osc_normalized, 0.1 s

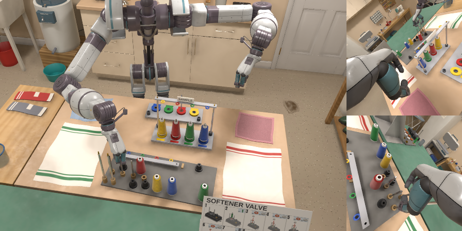R 797 -207 156, -9 -11 -99, 94 32 -12, 15, tips 24 34 133, 26 83 136, 9 55 93. L 524 454 335, 0 0 -100, -77 64 0, 15, tips 24 -33 134, 26 -82 136, 8 -55 93. Base. Camera 1786 -71 1372, -71 9 -69, 12 99 1

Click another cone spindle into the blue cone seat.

[0.008, 0.010, -0.099, 0.003, -0.014, 0.013, 0.75, 0.000, 0.000, 0.000, 0.000, 0.000, 0.000, 0.000, 0.000, 0.000, 0.000, 0.000, 0.000, 0.000, 0.000, 0.000, 0.75, 0.000, 0.000, 0.000, 0.000, 0.000, 0.000, 0.000, 0.000, 0.000, 0.000, 0.000, 0.000]
